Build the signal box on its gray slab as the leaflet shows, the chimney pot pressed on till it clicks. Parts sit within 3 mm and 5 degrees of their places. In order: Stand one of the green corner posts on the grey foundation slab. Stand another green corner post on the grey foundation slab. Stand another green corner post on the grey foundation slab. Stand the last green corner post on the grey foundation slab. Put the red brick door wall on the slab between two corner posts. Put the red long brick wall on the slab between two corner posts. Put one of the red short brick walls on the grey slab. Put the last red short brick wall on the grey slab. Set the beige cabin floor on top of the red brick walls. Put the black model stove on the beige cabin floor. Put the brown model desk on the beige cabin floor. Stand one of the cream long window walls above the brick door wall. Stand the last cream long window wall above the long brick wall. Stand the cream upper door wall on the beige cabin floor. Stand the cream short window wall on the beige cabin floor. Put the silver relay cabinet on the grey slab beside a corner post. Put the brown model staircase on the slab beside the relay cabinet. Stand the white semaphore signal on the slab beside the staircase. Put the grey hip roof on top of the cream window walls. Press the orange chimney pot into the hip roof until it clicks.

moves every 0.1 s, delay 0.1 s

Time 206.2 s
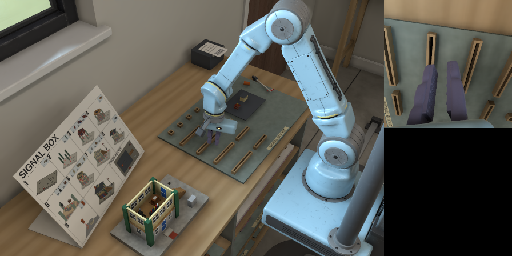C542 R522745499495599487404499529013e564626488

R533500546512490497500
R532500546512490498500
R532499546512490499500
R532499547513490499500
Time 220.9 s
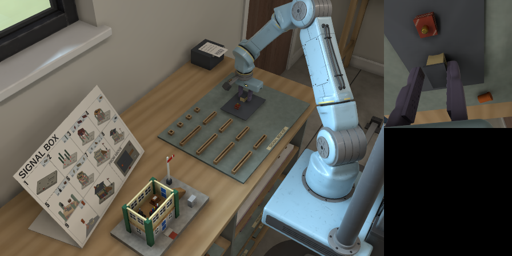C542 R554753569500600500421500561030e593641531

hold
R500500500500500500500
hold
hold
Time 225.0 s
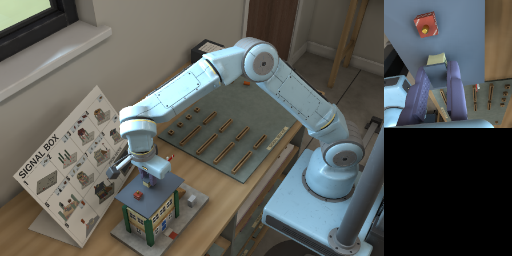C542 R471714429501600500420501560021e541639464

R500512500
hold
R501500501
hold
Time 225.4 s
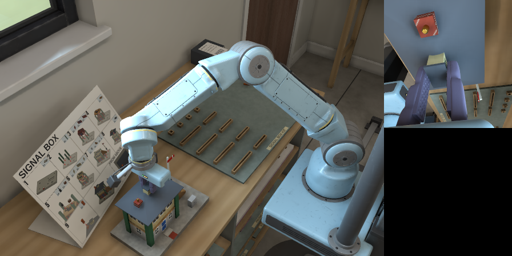C542 R471719429500600500419500559021e539642464

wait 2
R500501500
R499503500
R499504500
R500504500
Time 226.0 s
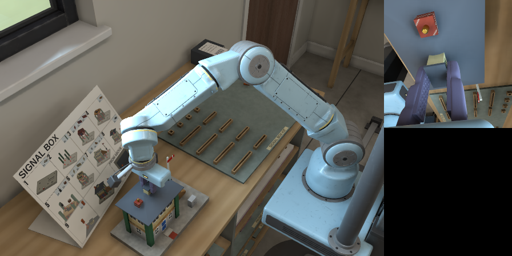C542 R471720429501600500419500559021e539642464

R501504500
R500504500
R500504500
R500504500
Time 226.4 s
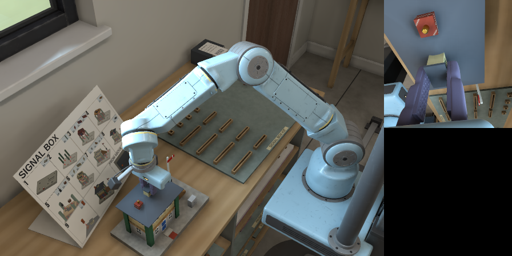C542 R470722429500600500419500559021e538642464

R500503500
hold
hold
R500501500500501500510
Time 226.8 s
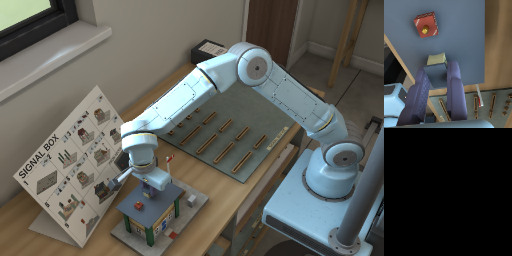C542 R470723429501600500419500559021e538643464

R500501500500501500509
hold
hold
hold
R499499501
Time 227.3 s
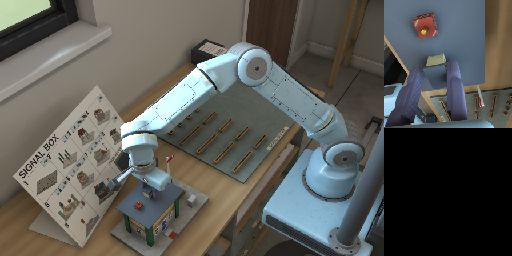C542 R470723429501600500420500560030e538643464

hold
R499500501
hold
hold
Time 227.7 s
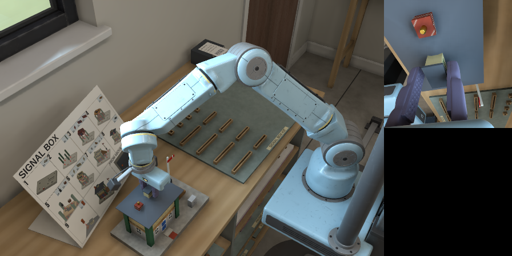C542 R470723430501600500420500560030e537643464

hold
R500490500
R501480502
R505471510501501499500
R509470522502504498496
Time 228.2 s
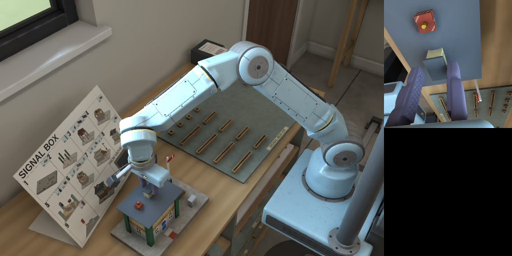C542 R470719430501600500420500560030e539642464

R516483536503506498500
R521500546504508497500e518486520
R522509550504509496500e515489521
R522512551504509496500e514491518
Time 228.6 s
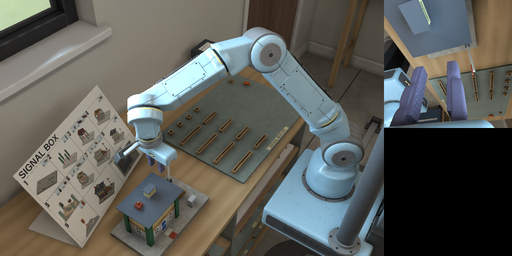C542 R478712447505600505426500568026e549634471

R522512549504509496500e512492516
R522513549504509495500e511494516
R522513550504509495500e509496516
R523512549504508495500e509497516
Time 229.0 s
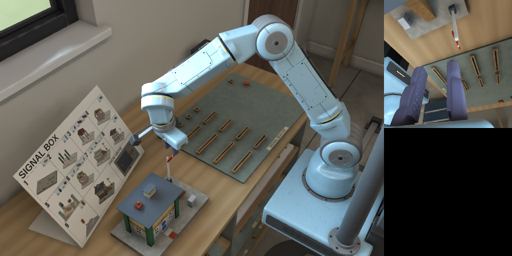C542 R488718469513599509436501577026e554631479

R523512549504508496500e508498516
R522513550504509496500e506500516
R522513550504509495500e504502517
R523513550503509494500
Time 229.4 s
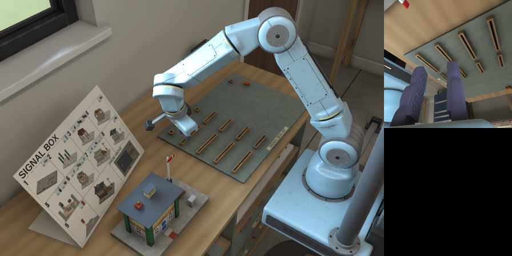C542 R499723490520597513447500585026e557630486

R523513550503509495500
R523513550503509495500
R523512548503508495500
R522512548502508495500
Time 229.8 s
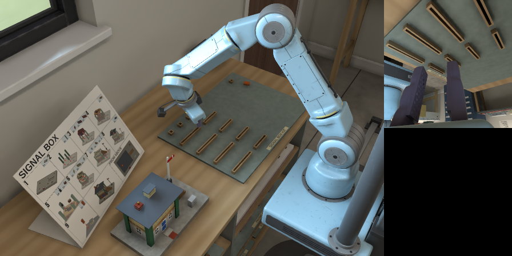C542 R509729512530594513459500591026e558633494

R523513549502509495500e500511524
R523513550502509494500e500512525
R523512549502509494500e498514524
R522512548502509495500
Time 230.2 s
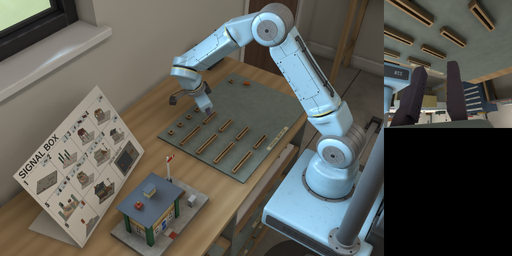C542 R519734531538592511470501595026e558636502

R523513549502509495500
R524513549502508494500
R523513548501508494500
R523512548501509494500e500523528
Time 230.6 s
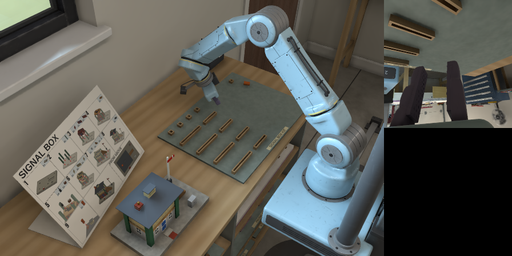C542 R529739552547588508483500599026e557644512

R523512548501509494500e501526529
R524513549501508494500
R522513547501508495500
R523513548501509495500
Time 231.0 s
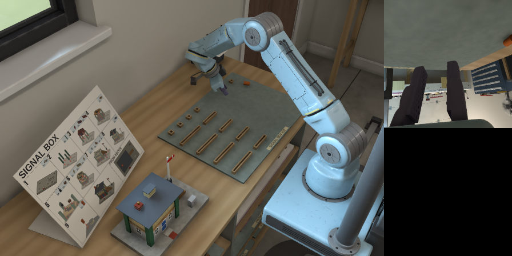C542 R539744573555583502496501600026e557655524

R523513549500509494500
R523513547500508494500
R522512544500508495500
R520511540500507495500
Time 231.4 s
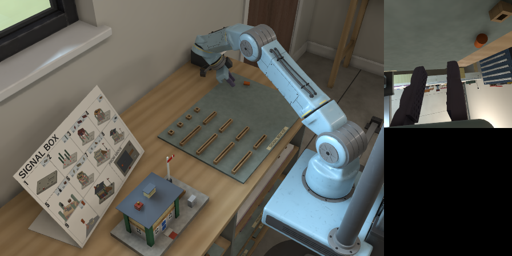C542 R549750594562578493510500600026e557673537

R518513530500505496500
R514515517500503498500
R509510507
hold
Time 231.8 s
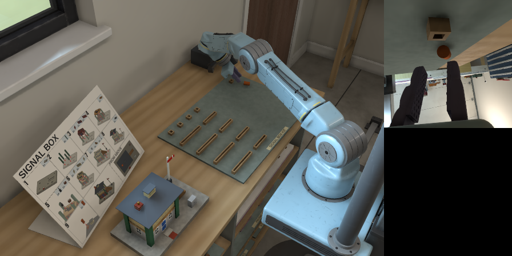C542 R558756607565575487519500598026e560691545

hold
hold
R500500500
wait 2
R503503500500503500500
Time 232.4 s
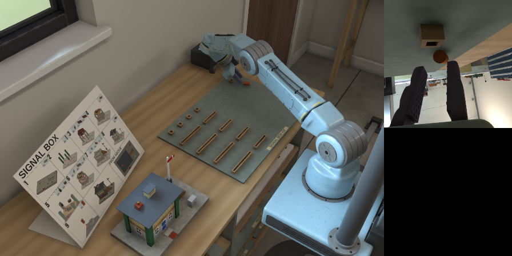C542 R558756607565575488518500598026e560691545

R507507499500507500500
R510511499500507500500
R509511498
R506507497500501500500e506496503
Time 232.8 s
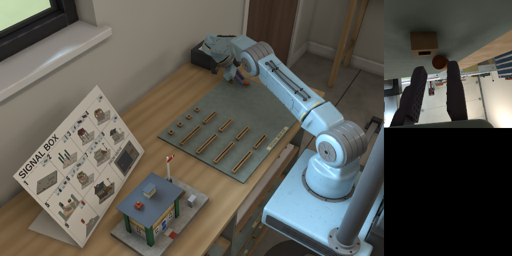C542 R561759607564575483526500597026e561693547

R502502497
hold
hold
R500500500500500500481
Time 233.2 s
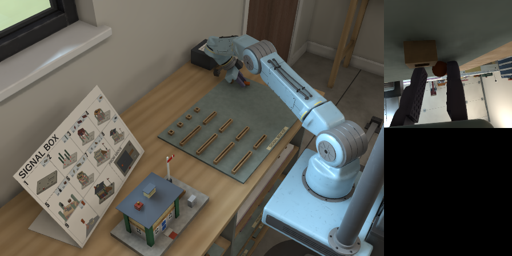C542 R562761606564575482526500596026e563692547

R500500500
hold
hold
hold
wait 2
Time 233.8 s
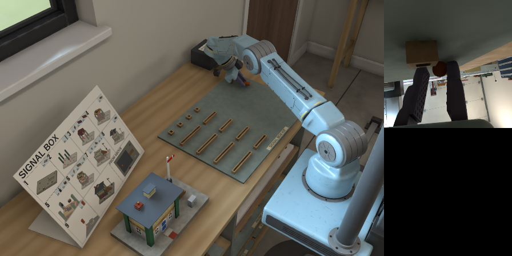C542 R562761606564575482526500596017e563692547

hold
hold
hold
R498491498500499501500
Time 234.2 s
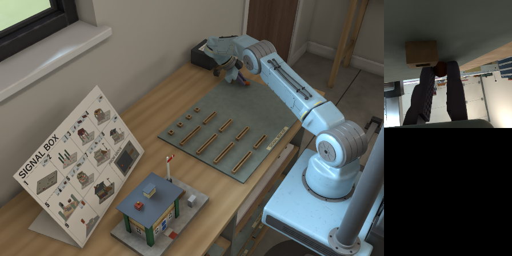C542 R562761606564575482526500596016e563692547

R496482493500498502500
R490481481501496504500
R483485470502494507500
R478486461502492509500
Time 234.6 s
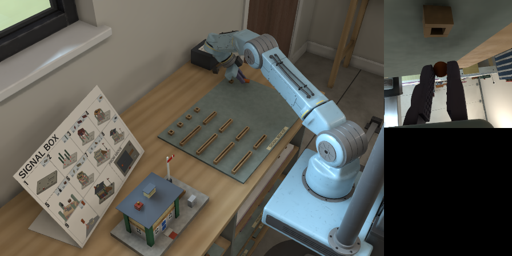C542 R559755600561578486522500598016e562676542

R476486456501490510500
R475486454500490511500
R474485453500490512500e509456474
R474485453500490512500e511461474
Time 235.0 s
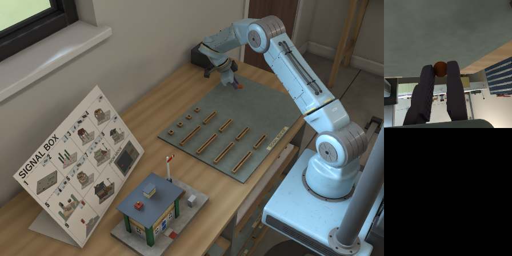C542 R550750584552586495509500600016e562660532

R475485454500490511500e509466474
R474486453499490511500e509469474
R474485452498489511500e509472475
R475486453498489511500e509476477
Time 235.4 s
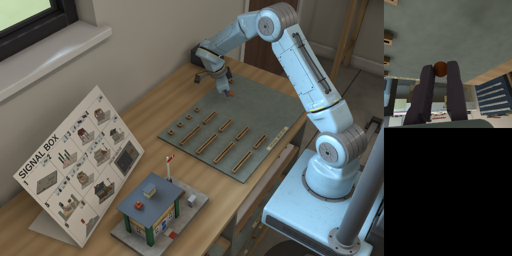C542 R537743560534594503491500600016e567641518

R475486453498490511500e509478477
R475485453497490511500e509480478
R474485452497490511500e509482480
R475485452496490510500
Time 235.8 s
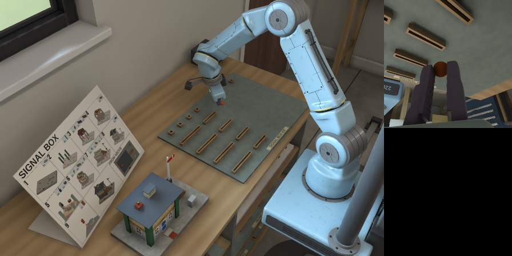C542 R526736540517598504476500597016e571632508

R475485452496490510500
R474485451496489511500
R475485452495489511500
R475485452494490510500
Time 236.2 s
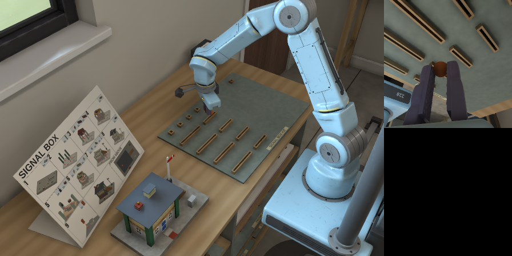C542 R515731521503600502462500593016e573627501

R475484451494490510500e504495491
R475484450494489510500e503496493
R476484451494490509500e501498494
R475485451493490509500
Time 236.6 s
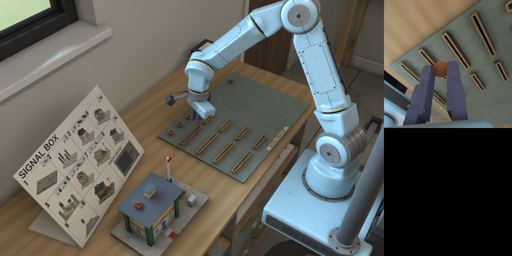C542 R504724500489599493448500585016e575624496

R475485451493489509500
R475484451493489509500
R476484451492490509500
R476484450491490508500e489506503
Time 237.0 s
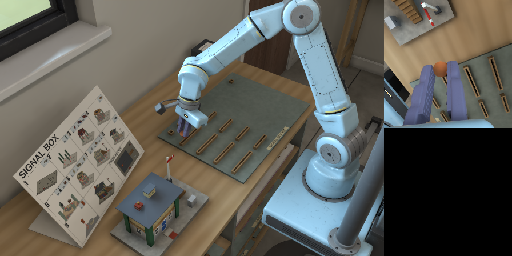C542 R493717479478596481435500576016e573624494

R476484451492490508500e486508504
R475484451492489508500
R476484450491489507500
R478485451490490507500
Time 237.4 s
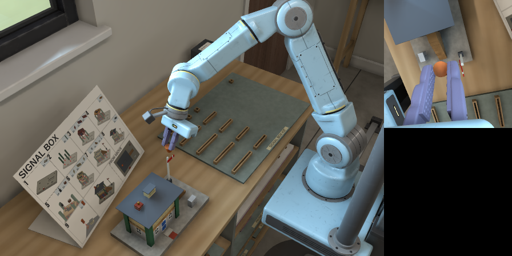C542 R481710454471588464423500563016e565629494

R477484450490490507500
R477487451490490506500e472519501
R477492450490490506500e468524501
R479506455491491505500
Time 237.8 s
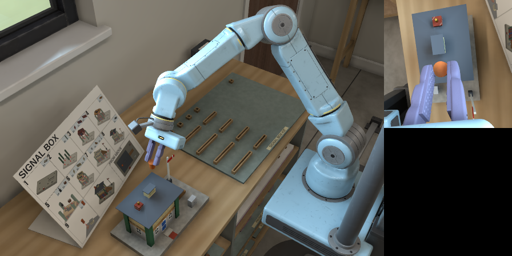C542 R471703432470579447414501551016e553637494

R483522463492492504500
R488529475494494503500
R494528489
R499517498
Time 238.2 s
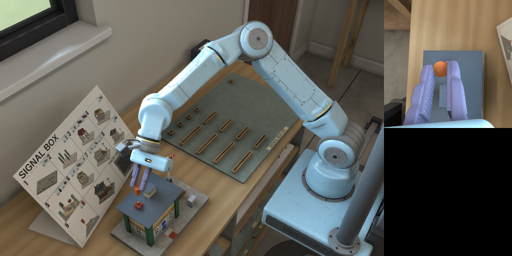C542 R464712418472571436409501541016e541648495

R501507500
hold
hold
hold
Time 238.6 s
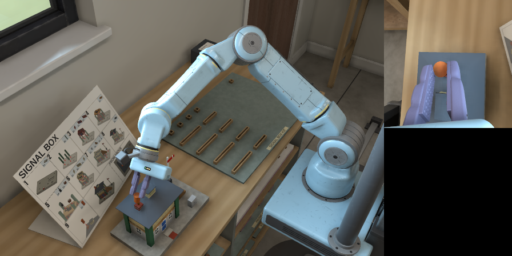C542 R464715418472571436409501541016e540649495

R500503501500500496500
R500504501501500493500
R500503500501500495500
hold
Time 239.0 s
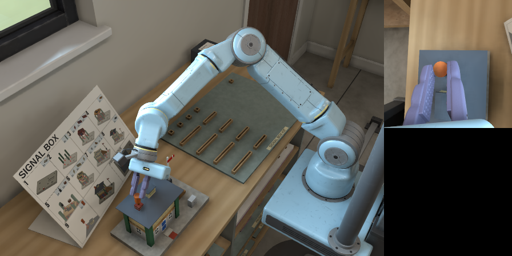C542 R464716418476573436409506541016e539649494

hold
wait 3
R500502500
R500504500
R500505500
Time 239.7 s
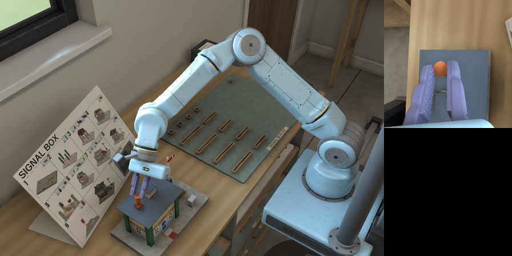C542 R464717418476574437409506541016e539649493

R500505500
R500504500
R500503500
hold
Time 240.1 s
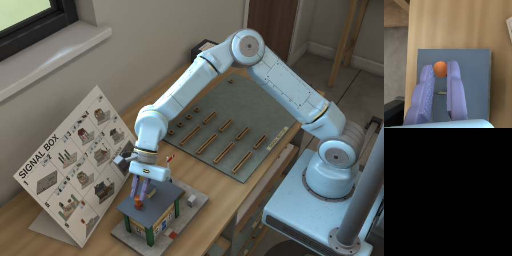C542 R464719418476574436409506541016e538650494

hold
hold
R500501500
R500503500
R500504500
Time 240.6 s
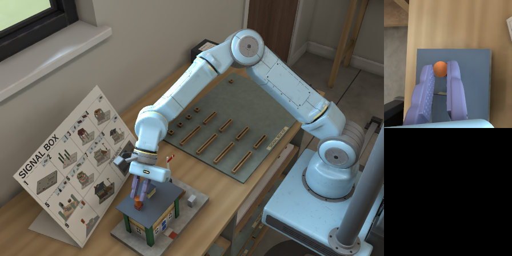C542 R464719418476573436409506541016e538650494

R500506501
R500508500500500500500
R500509500
R499510500
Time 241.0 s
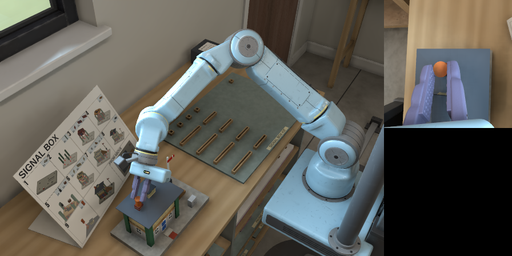C542 R464720418476572435409506541016e538651495

hold
hold
R500507500
R500504500
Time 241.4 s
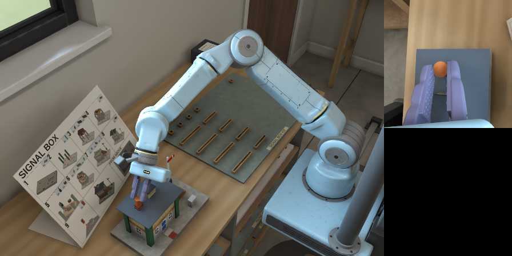C542 R464720418476572435409507541016e538651495

R500502499
R500500499501500500510
hold
hold
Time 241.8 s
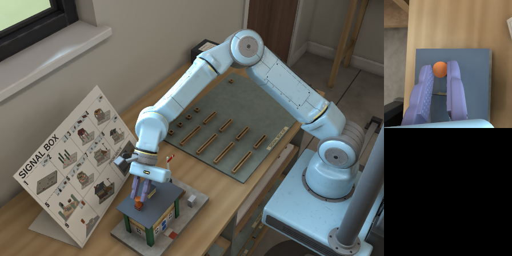C542 R464720418476573436409506541026e538651494

hold
hold
R499500501
R498500501
hold
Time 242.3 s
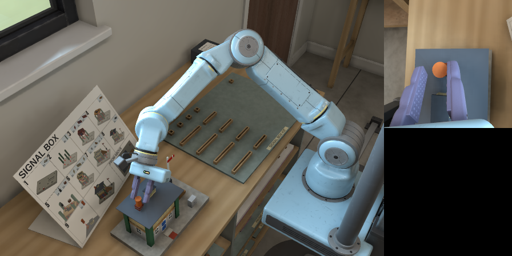C542 R464720418476573436409506541026e538651494

hold
hold
R502493506e504499506
R505485511501500499514
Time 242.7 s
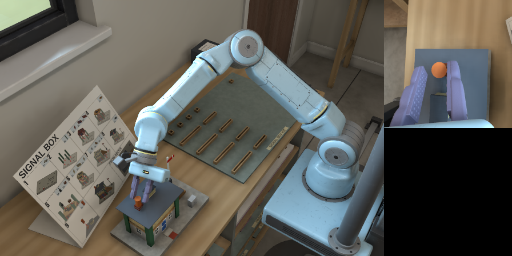C542 R464719419476573436409506541026e539651495

R515477511506500498500
R524472507511499497500
R530469504514499497500
R531472503515499496500
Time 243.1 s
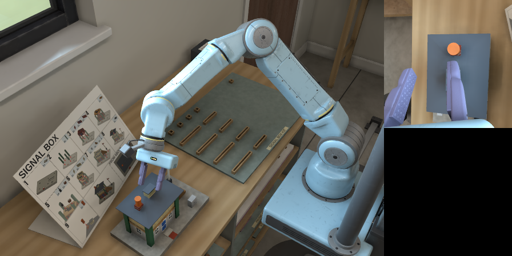C542 R473707423479582447409504541040e550637489

R531474502516500495500
R529477502515500496500e528474476
R521488502511500497500
R512501502507500498500
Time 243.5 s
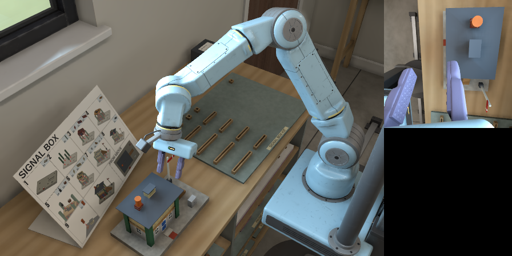C542 R485698424484592464409501542040e561626479

R505504500
hold
hold
hold
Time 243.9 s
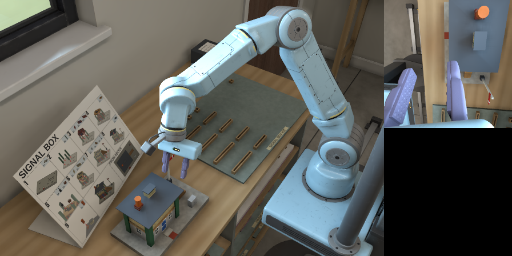C542 R486699424485593467409500542040e562625478

hold
hold
hold
hold
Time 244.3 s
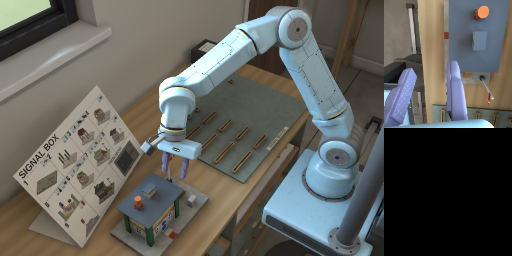C542 R486699424485593467409500542040e562625478

hold
hold
hold
hold
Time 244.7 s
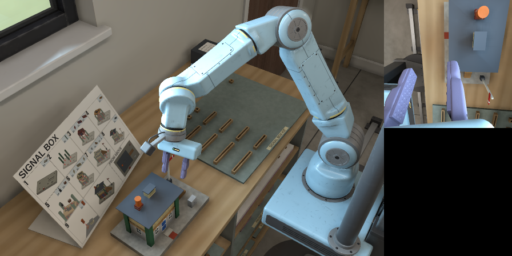C542 R486699424485593467409500542040e562625478

done
